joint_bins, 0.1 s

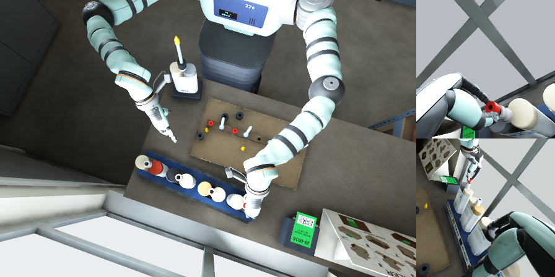R joints 89 56 -55 92 112 -78 52, 567 -85 311, -13 22 -97, 86 52 0, 61, tips 13 -11 103, 13 89 104, 5 37 63. L joints 102 43 -84 52 94 -78 78, 730 220 257, 2 0 -100, -94 -34 -2, 7, tips 13 -25 104, 13 -53 105, 5 -38 53. Torso joints 228. Base. Camera 721 90 1061, -20 -7 -98, -31 95 0

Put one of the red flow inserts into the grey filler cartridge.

128 128 128 128 128 128 128 192 128 128 128 128 128 128 128 128 128 127 128 128 128 127 129 128 0 128 128 128 128 128 128 128 128 128 128 128 128 128
